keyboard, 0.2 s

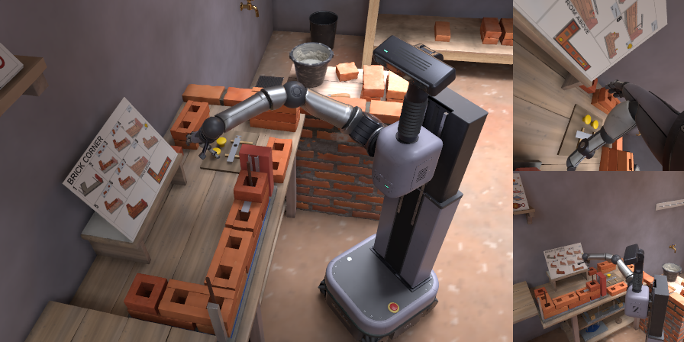R -263 1092 1155, 13 97 18, -82 0 58, 81, tips 13 -29 92, 18 107 92, 4 108 93, -11 108 90. Base. Camera 1344, -5 72 69, 100 7 0

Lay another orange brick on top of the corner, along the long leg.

> a16 f17 w22 k5 e5 j4
